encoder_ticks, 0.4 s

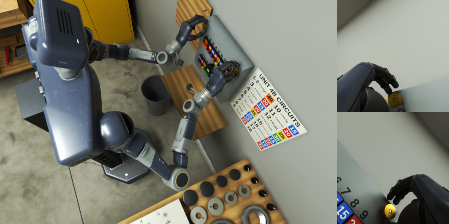R joints 53 56 -87 103 -78 -41 99, 617 -153 1334, 100 -3 0, 1 31 95, 35, tips 13 23 124, 25 73 125, 7 73 126, -10 42 58, -21 40 53. L joints 30 44 -71 96 -77 -57 113, 626 115 1335, 100 -3 -1, -2 -31 -95, 33, tips 18 -24 124, 24 -74 126, 5 -71 125, -10 -41 59, -22 -41 53. Torso joints 723. Base. Camera 141 -443 1989, 20 34 -92, 90 -44 3
2650,2682,1057,3215,1161,1587,3170,35,13,23,124,25,73,125,7,73,126,-10,42,58,-21,40,53,2387,2545,1239,3143,1169,1396,3331,33,18,-24,124,24,-74,126,5,-71,125,-10,-41,59,-22,-41,53,723,0,0,2048

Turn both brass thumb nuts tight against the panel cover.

2703,2773,1023,3230,1189,1684,3081,36,15,21,124,24,73,125,6,72,125,-10,41,64,-21,39,58,2277,2529,1322,3122,1208,1282,3407,37,15,-20,125,23,-73,126,6,-72,125,-10,-41,64,-22,-40,58,722,0,0,2048
